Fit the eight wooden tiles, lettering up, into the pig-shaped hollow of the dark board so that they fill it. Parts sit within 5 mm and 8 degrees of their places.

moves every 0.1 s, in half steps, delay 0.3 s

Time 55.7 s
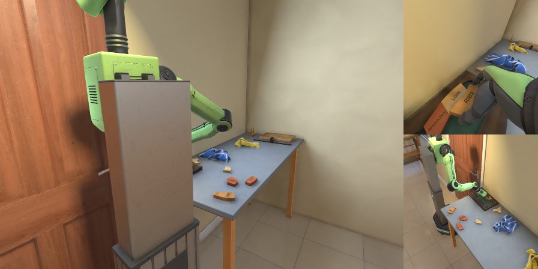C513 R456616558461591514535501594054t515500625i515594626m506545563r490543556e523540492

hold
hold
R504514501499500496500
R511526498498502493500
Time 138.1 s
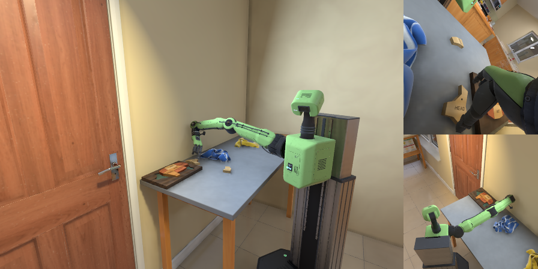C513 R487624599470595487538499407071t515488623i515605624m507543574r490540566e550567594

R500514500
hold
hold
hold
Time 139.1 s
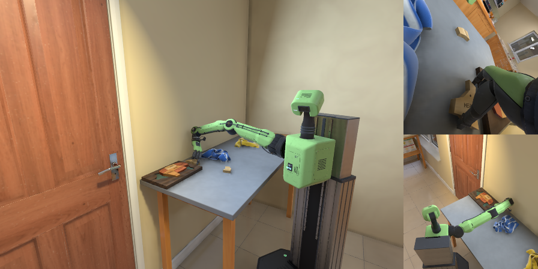C513 R486630599468594487537500407058t515496625i515595626m507543574r490540566e551569595

Rt500520502i501480501m500500497
Rt500521501i501480500m500500497r500500497
Rt500521501i500480500m500500497r500500497
Rm500500497
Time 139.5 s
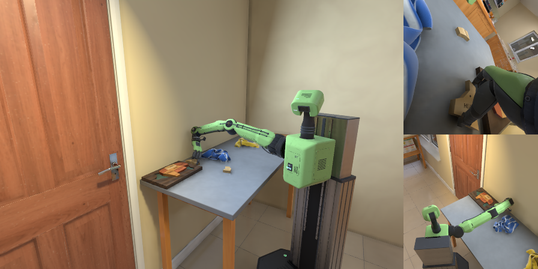C513 R486630599468594487537500407056t515497625i515593626m507544573r490540564e551569595

R501500498m500500497r500500497
Rm500500497
Rm500500497r500501497
R500496500
R500488500m500500497r500501498e500488500
R500474500e500474500
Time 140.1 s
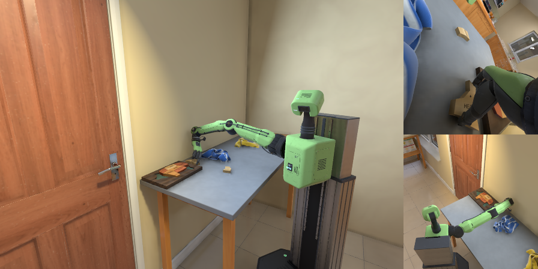C513 R486630599468594487537500407055t515498625i514593626m507544567r490540559e551569595

R501460498m500501498r500501498e500462500
R503450499e500456500
R501446498e500452500
R500448500e500452500
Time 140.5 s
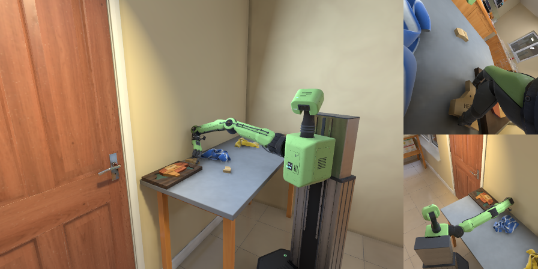C513 R486627599468594487537500407055t515498625i514593626m507544564r490542557e551564595

R501450498e500454500
R503452499e500456500
R503452499e500454500
R502454501e500454500
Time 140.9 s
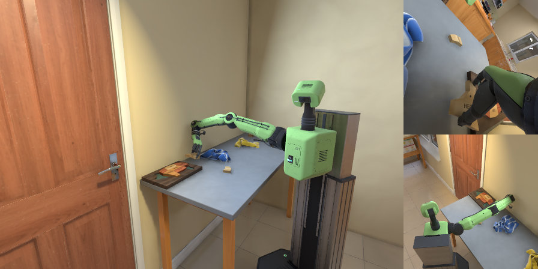C513 R486616599468594487537500407056t515498625i514593626m507545563r490542556e551554595

R500454500e500454500
R500454500e500454500
R501452498e500454500
R501452498e500454500
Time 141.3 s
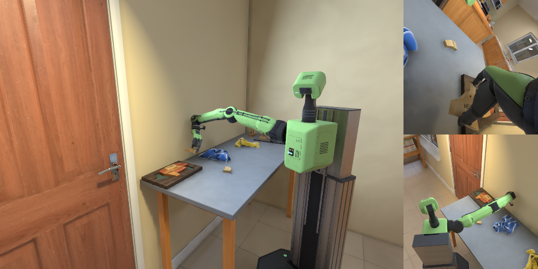C513 R486606599468594487537500407056t515498625i514593626m507545563r490542556e551544595

R501456498e500456500
R501466498e501460503
R502480501e501472503
R502492501
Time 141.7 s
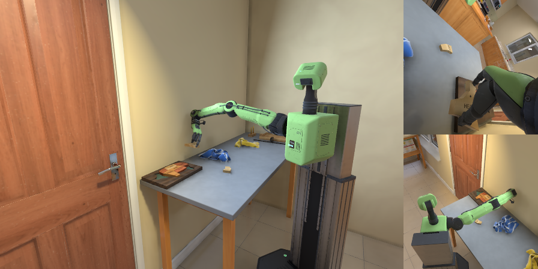C513 R486596599468594487537500407056t515498625i514593626m507545563r490542556e551534595

hold
hold
hold
hold
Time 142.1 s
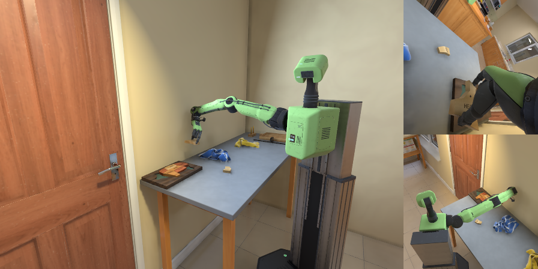C513 R487593599468594487537500407056t515498625i514593626m507545563r490542556e551531596

R526516486485502495500
R555536476466506488500
R577544486454510486500
R582540503453510488500
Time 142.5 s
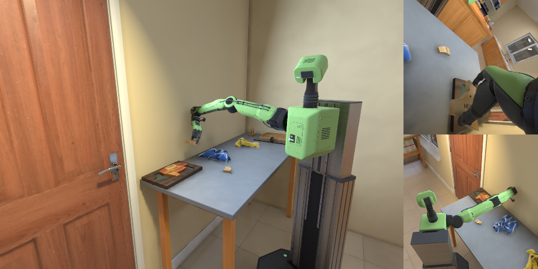C513 R487593599468594487537499407056t515498625i514593626m507545563r490542556e551531595

R571532508461508491500
R552522503471506492500
R526510498485504495500
R509502499
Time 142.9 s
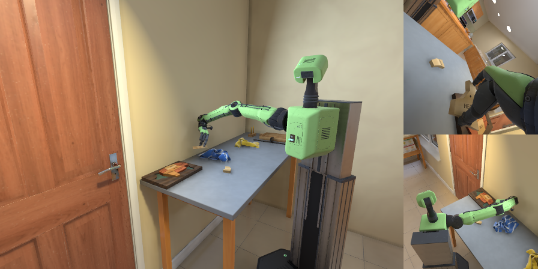C513 R502602596474588460529468410056t515498625i514593626m507545563r490542556e561539606

hold
hold
hold
hold
B501500503
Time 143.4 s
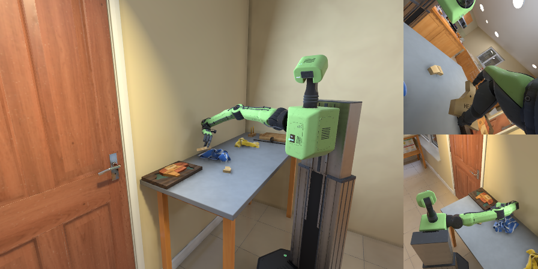C513 R507604596476585452526458413056t515498625i514593626m507545563r490542556e566545609

B504500513
B507500528
R498500495500500500500 B511500544
R496500492 B515501556
B518501565
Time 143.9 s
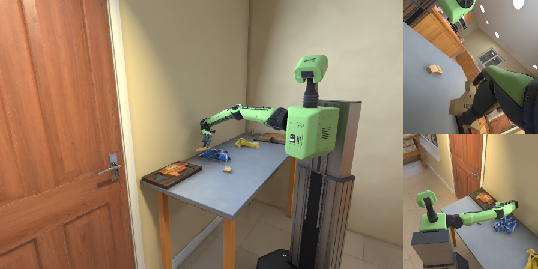C513 R503603591478584451529458414056t515498625i514593626m507545563r490542556e561545606

B519501570
B519501573
R501498498 B519501574
B519501572
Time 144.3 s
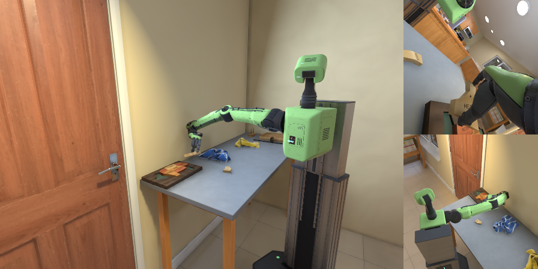C513 R483604559487584448545458421056t515498625i514593626m507545563r490542556e538545586

R501498498 B517501565
B514501556
R503498503 B511501543
B507500528
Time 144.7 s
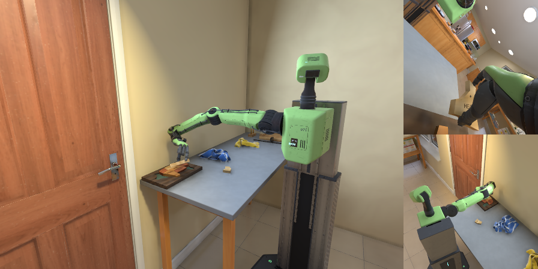C513 R468604521498585447560458432056t515498625i514593626m507545563r490542556e516545559

R502498505 B503500513
R502500507
hold
hold
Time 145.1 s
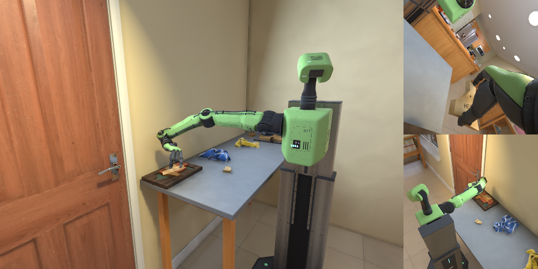C513 R464604505503585447566458437056t515498625i514593626m507545563r490542556e509545546

hold
R517492470501494492500 B500500500
R535482442501488484500
R554476417506482477500
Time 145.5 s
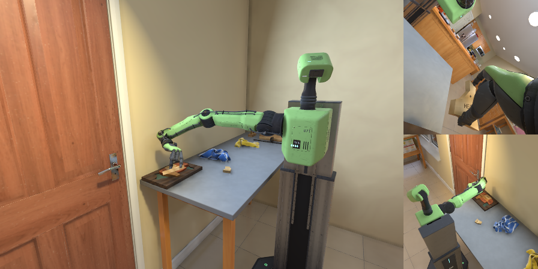C513 R464604505503584447566458437056t515498625i514593626m507545563r490542556e509546546

R568474407508480475500
R580478403511480474500
R589482406515484475500t499520501i502480501r500501500
R594490412516488478500
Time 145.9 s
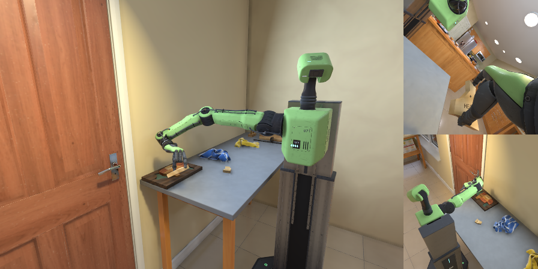C513 R475600491521585451566451443056t515498625i514593626m507545563r490542556e507540543

R599498415517492481500
R602510417518500485500
R602520419518508489500
R590530423516520495500
